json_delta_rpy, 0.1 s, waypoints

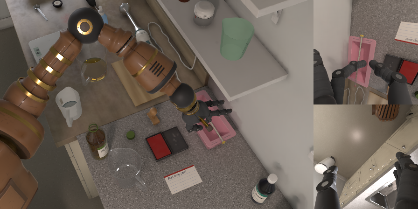R 435 -369 329, 0 0 -100, 0 100 0, 126, tips 0 -75 145, 23 74 147, 0 74 147, -23 74 147. L 592 544 188, 35 24 -91, -58 -70 -41, 5, tips 0 17 143, 23 -100 132, 0 -6 142, -23 -100 132. Camera 633 -111 1257, -18 53 -83, 94 34 1

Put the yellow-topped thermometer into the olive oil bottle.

{"right": {"position": {"x": -0.4, "y": -0.1, "z": 0.0}}, "left": {"position": {"x": 26.2, "y": 19.3, "z": -33.5}, "rotation": {"roll": 1.2, "pitch": -1.7, "yaw": -2.3}, "grip": 0.16, "thumb": {"thumb_x": 0.0, "thumb_y": 3.9, "thumb_z": 1.7}, "index": {"index_x": 0.0, "index_y": -2.4, "index_z": -2.7}, "middle": {"middle_x": 0.0, "middle_y": -11.2, "middle_z": 4.1}, "ring": {"ring_x": 0.0, "ring_y": -2.4, "ring_z": -2.7}}}
